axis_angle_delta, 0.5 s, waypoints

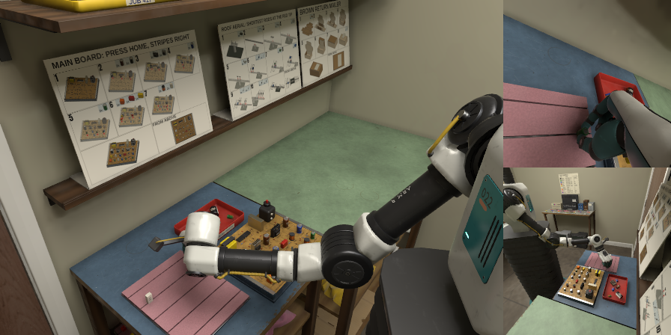R 570 -297 3, 0 0 -100, 50 -87 0, 1, tips 15 35 124, 16 58 125, 6 44 72, -10 40 64, -21 40 58. Base. Camera 303 387 735, 13 -85 -52, -99 -16 1

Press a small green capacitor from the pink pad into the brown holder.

position: 0.0 0.0 1.1; gripper: 0.0; thumb: 0.2 1.5 -0.5; index: 0.3 -1.4 -0.6; middle: 0.0 0.0 -0.5; ring: 0.0 0.0 -0.4; little: 0.0 0.0 -0.4
base: 0.0 0.0 0.0
